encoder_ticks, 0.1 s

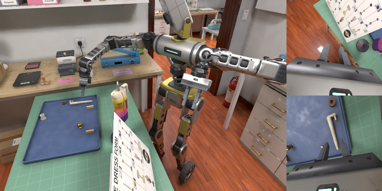R joints 65 70 -74 92 -110 74 60, 480 -433 91, 21 -11 -97, -59 -80 -4, 35. L joints 124 77 -102 139 83 -88 -109, 376 281 294, 50 8 -86, 18 -98 1, 31. Torso joints 467. Base. Camera 948 556 751, -60 -57 -56, -68 73 0
2783,2841,1208,3090,798,2884,2733,35,3464,2920,884,3624,2987,1045,811,31,467,0,0,2048

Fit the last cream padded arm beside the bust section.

2780,2826,1200,3070,774,2881,2715,35,3450,3017,884,3619,2965,1048,711,31,467,0,0,2048
